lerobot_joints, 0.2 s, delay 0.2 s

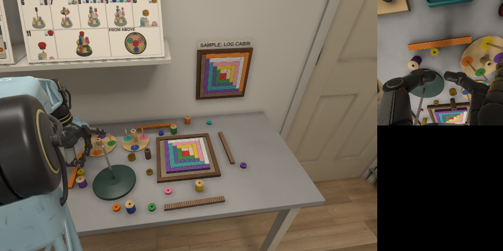R joints -27 14 14 102 -10 66 32, 534 343 72, 4 -9 -99, 98 22 2, 16, tips 0 -21 158, 30 125 157, 0 18 160, -30 125 157. Torso joints 141. Camera 92 -165 679, 75 19 -63, 25 -97 1
{"j1.pos": -26.7, "j2.pos": 13.6, "j3.pos": 14.1, "j4.pos": 102.2, "j5.pos": -9.8, "j6.pos": 66.5, "j7.pos": 31.8, "grip.pos": 11, "thumb_x.pos": 0.0, "thumb_y.pos": -21.1, "thumb_z.pos": 157.8, "index_x.pos": 30.3, "index_y.pos": 124.6, "index_z.pos": 156.8, "middle_x.pos": 0.0, "middle_y.pos": 18.4, "middle_z.pos": 160.5, "ring_x.pos": -30.3, "ring_y.pos": 124.6, "ring_z.pos": 157.0, "t1.pos": 141.0}

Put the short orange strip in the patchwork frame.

{"j1.pos": -26.6, "j2.pos": 17.7, "j3.pos": 17.2, "j4.pos": 98.3, "j5.pos": -11.5, "j6.pos": 71.3, "j7.pos": 65.9, "grip.pos": 11, "thumb_x.pos": 0.0, "thumb_y.pos": -21.8, "thumb_z.pos": 157.9, "index_x.pos": 30.3, "index_y.pos": 124.0, "index_z.pos": 157.2, "middle_x.pos": 0.0, "middle_y.pos": 18.5, "middle_z.pos": 160.4, "ring_x.pos": -30.3, "ring_y.pos": 124.6, "ring_z.pos": 157.6, "t1.pos": 140.8}
